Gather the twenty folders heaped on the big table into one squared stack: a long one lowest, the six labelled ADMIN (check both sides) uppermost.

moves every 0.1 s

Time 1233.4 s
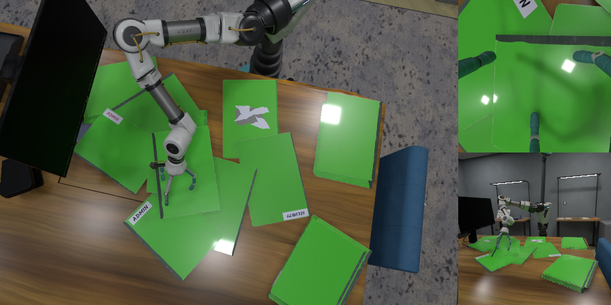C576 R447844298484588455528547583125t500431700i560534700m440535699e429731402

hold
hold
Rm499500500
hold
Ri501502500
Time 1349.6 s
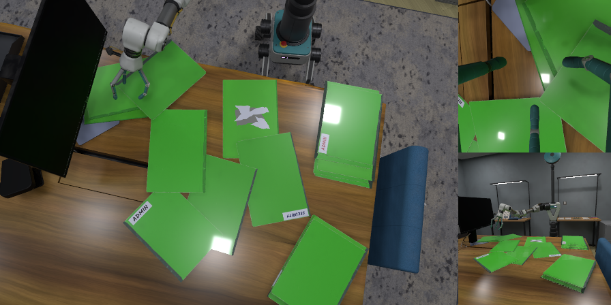C576 R401814391467588467562547563093t500447699i546526700m454527699e466781493

hold
hold
R499511499t500499500i501501500
R495524495t500493500i506504500m495503500
R491538491500501500500t500488500i511506500m490506500
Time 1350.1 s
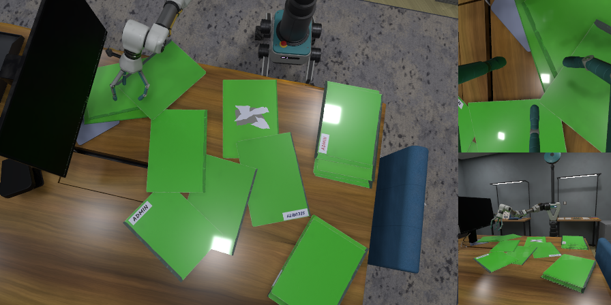C576 R400817390467588467562547563096t500445700i547527700m453527699e467782492

R488546488t500485500i513507500m487508500
R487550488t500490500i509505500
R488550489499501501500
R492544492
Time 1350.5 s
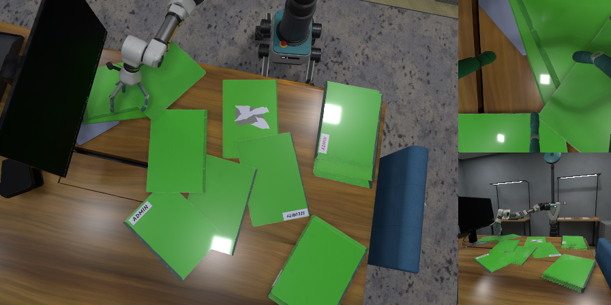C576 R396833386467589467563546563125t500431700i560534700m440535699e471784485

R495534496
R499525499500499501500
R501519501
R502512502
